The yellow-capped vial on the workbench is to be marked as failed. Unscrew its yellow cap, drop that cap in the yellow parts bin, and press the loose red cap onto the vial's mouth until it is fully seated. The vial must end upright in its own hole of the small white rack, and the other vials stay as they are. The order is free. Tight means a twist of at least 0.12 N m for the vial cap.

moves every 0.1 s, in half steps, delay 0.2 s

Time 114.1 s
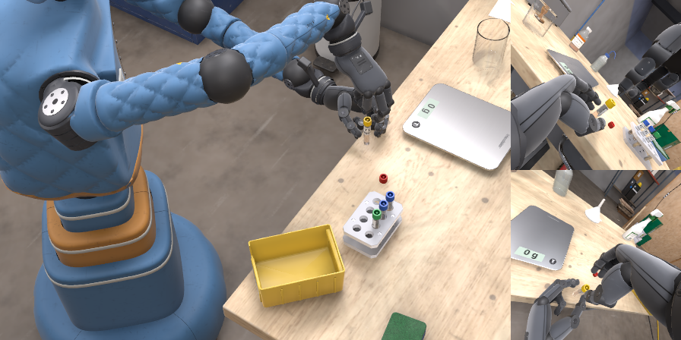C551 R537823545500600499559500420037t517520623i526573625m506574624r487540567e470759508 L537841546519510402402500481027t516475623i525432624m506432624r487460566e443831634

R496524502
R496522502
R496512500
hold
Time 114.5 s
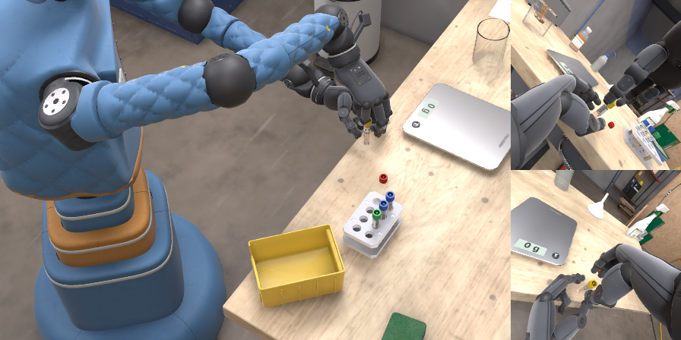C551 R537830545500600500559500419037t517520623i526573625m506574624r487540567e471761509 L537841546519510402402500481027t516475623i525432624m506432624r487460566e443831634

R498496501
hold
Rt500502500i500497500m500498500
Rt500505500i500495500m500495500
Ri500495500
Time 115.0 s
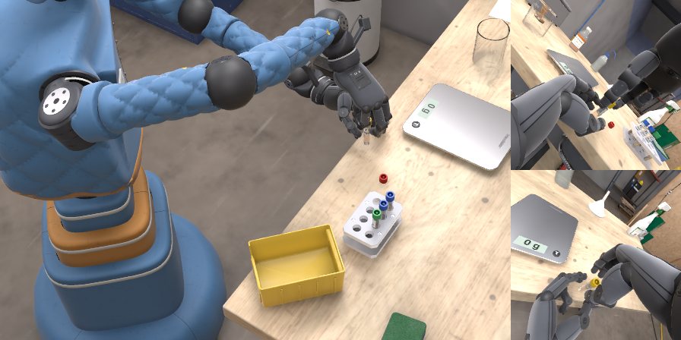C551 R537831545500600500559500419037t517520623i526573625m506574624r487540567e471761509 L537841546519510402402500481027t516475623i525432624m506432624r487460566e443831634

Rt500504500i499495500m500495500
Rt500504500i500495500m500495500
Rt500504500i499495500m500495500
Rt500504500i499494500m500495500
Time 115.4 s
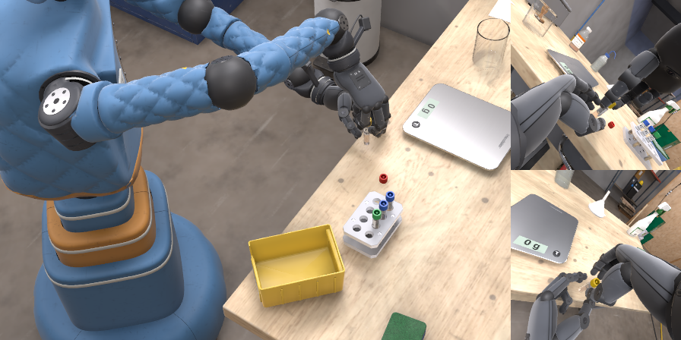C551 R537831545500600500559500419027t517525624i525567625m506569624r487540567e471761509 L537841546519510402402500481027t516475623i525432624m506432624r487460566e443831634

Rt500504500i499494500m500495500
Rt500504500i499494500m500495500
Rt500504500i499494500m500495500
Rt500505500i499494500m500495500
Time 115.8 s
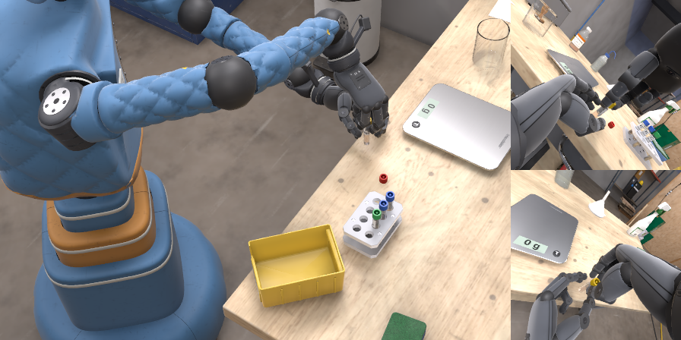C551 R537831545500600500559500419014t517530624i525559625m506561624r487540567e471761509 L537841546519510402402500481027t516475623i525432624m506432624r487460566e443831634

Rt500504499i500497499m500499499
Rt501511496i500495497m500496497r500500498
Rt502519493i499492496m500493496r500500497
Rt502517495r500500497
